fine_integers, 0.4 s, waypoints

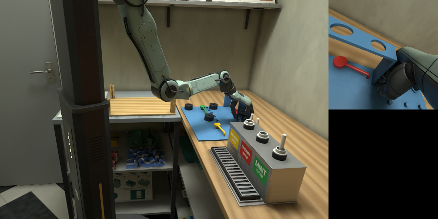R 709 -71 41, 12 5 -99, 74 -67 5, 32, tips 19 31 149, 31 81 150, 8 82 150, -13 48 80. Base. Camera -309 -800 533, 53 77 -37, 83 -56 3
70862,-7053,4083,28649,12728,1999,3167,1906,3104,14856,3051,8150,14984,841,8210,14973,-1340,4814,7971,0,0,0

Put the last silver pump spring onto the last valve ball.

70865,-7047,4097,28649,12726,2000,1977,1918,3724,14857,3053,7412,14990,839,7472,14977,-1339,4813,7981,17,3,-1
